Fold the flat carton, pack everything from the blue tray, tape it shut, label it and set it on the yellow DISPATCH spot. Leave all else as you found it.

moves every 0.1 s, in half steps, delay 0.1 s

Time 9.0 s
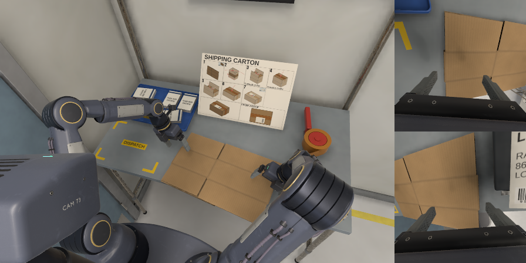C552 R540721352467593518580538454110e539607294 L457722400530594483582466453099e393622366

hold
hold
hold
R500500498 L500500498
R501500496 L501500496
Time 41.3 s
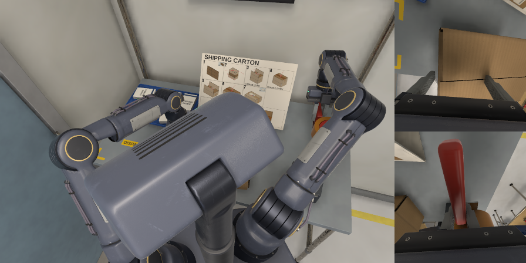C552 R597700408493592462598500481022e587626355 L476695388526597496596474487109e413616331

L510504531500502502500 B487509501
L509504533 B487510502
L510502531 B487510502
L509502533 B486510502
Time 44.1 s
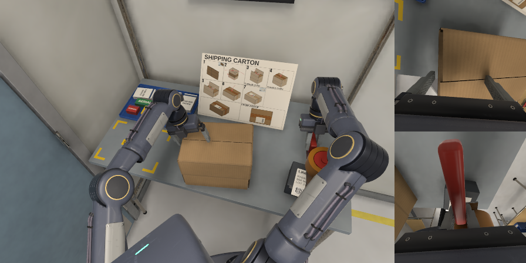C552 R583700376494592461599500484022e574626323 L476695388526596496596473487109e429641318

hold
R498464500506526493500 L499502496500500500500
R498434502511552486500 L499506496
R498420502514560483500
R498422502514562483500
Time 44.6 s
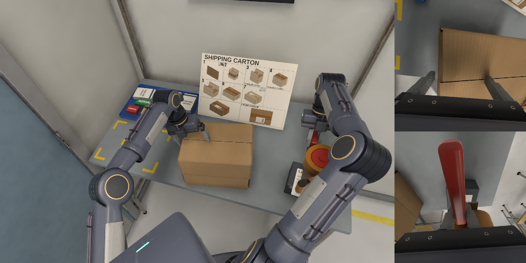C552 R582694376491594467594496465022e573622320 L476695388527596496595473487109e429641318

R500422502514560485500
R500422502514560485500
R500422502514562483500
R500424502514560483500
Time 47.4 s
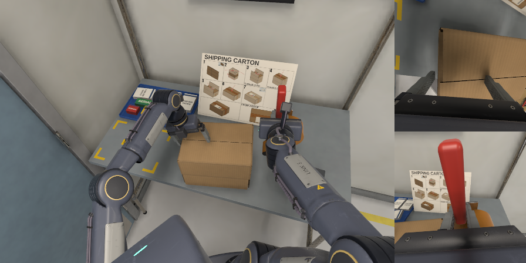C552 R547656383519541589598492483022e547595262 L476695388527596496595473487109e429641318

R460514504
R469502501
R482496498
R492496498502498500500
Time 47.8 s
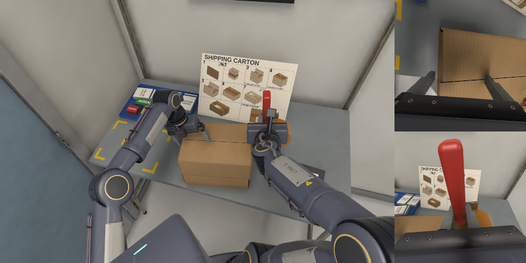C552 R538660384517540590599491486022e550595268 L476695388527596496595473487109e429641318

hold
R497496497
R495494497
R490490498
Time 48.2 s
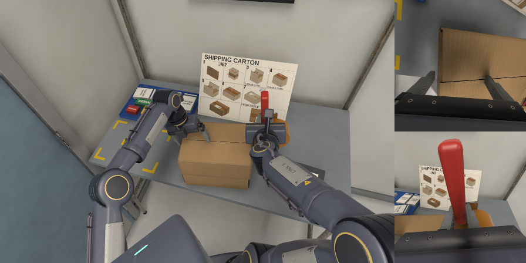C552 R538660384517540590598489486022e550595268 L476695388527596496595473487109e429641318

R486482499
R486470499
R488458499
R488454497
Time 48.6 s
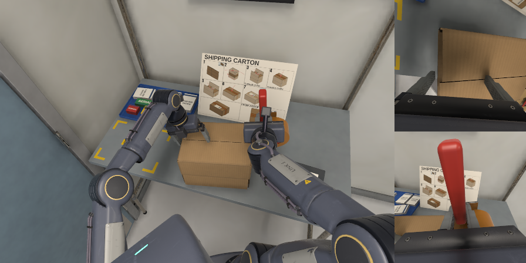C552 R536657384518540590598488486022e550595267 L476695388527596496595473487109e429641318

R486456499503498503500
R482458500502498498500
R477460501501498494500
R461472502500498490500
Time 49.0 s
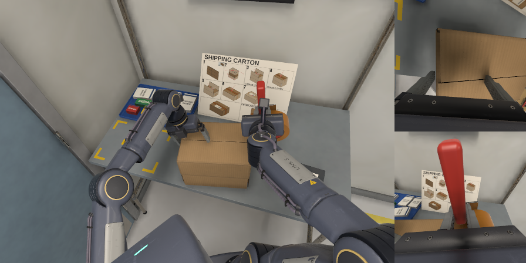C552 R534649385519539590598485486022e549596264 L476695388527596496595473487109e429641318

R448484505499500485500
R437494507499500487500
R430500509500498492500
R429500507501496496500
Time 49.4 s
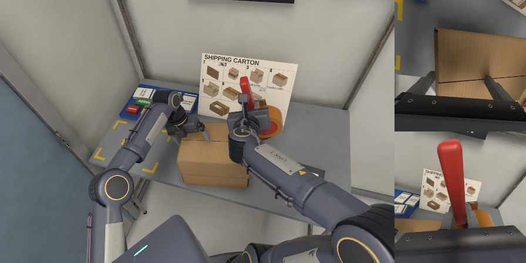C552 R525646386525538589595473486022e551595272 L476695388527596496595473487110e429641318

R435502506500498500500 L499502496500498500500
R452506504499498496500 L488486479500488490500
R471512502497500485500 L476470462499476477500
R475514501496500481500 L473470445499466469500
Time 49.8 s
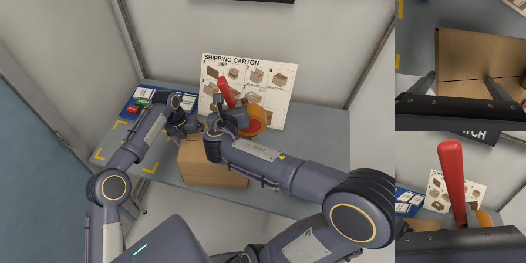C552 R513645388526536590593466487022e551596285 L475695386529596497595471490109e425638317

R475514501496500481500 L482482435498460465500
R475516501496500483500 L487488430496456460500
R471518502496500483500 L488490432497456458500
R458522505495500478500e474524589 L496498444499456457500
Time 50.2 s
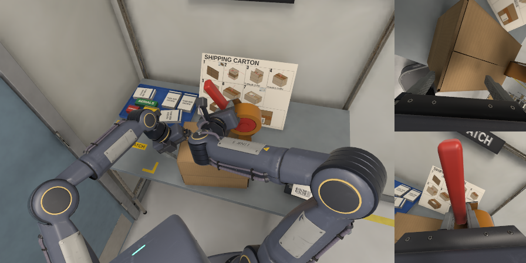C552 R507647388531534589587452488022e549598296 L471691373552585508583448517109e401626303

R439526509495500474500e458532607 L507506459504456456500
R422530511496500472500 L518514473508458455500
R407532512495500474500 L522518482510458455500
R397534514495500474500 L522520484512458455500
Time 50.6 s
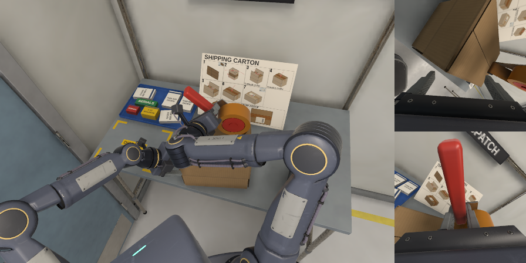C552 R495651390539529588573433489022e540603317 L472692364571564530552424539109e384624291

R390538515495500474500 L521518486512458455500
R388540514495498474500e375546546 L519516488511460457500
R384542514495498474500e363540519 L519518486514458456500e454646533
R380546515495498474500e355542499 L516524491512464462500e472654535
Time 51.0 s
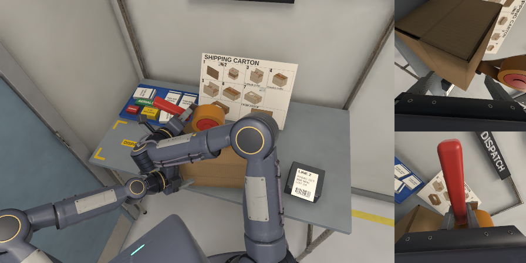C552 R472659394546522586555417492022e515613333 L477697361574536557512410542109e371643293

R380548515496498472500e357556491 L516528501510476472500
R384552515496498472500 L516534510511484480500
R393554513496498472500 L514536511509490486500
R401556513496498472500 L511524506506494491500
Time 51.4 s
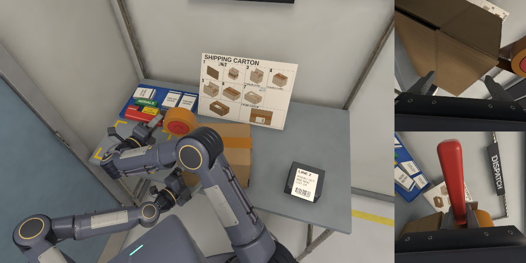C552 R446668397550512586531405496022e485625331 L480703361566515573482408534109e368674299

R410556511496498472500 L506514501
R424550512497498477500
R434540510498498483500
R445524508498498491500
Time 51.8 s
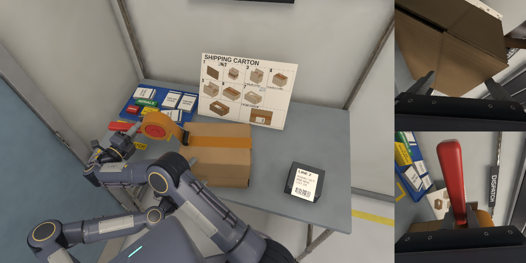C552 R426679399552502585506400499022e464646327 L481704362565508576477407529110e369684299

R456508507
R478504505
R498514502
R515516499
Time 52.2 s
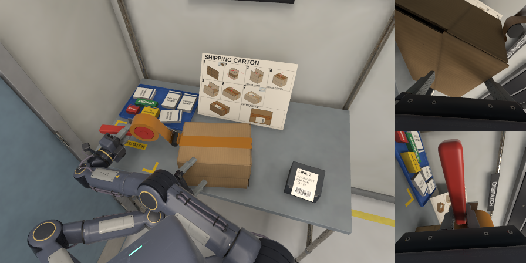C552 R416683401551502586503400501022e456659323 L481704362565507576477407528110e369684299

R526514495501500496500
R524518495
R517526498
R515534499e501524513
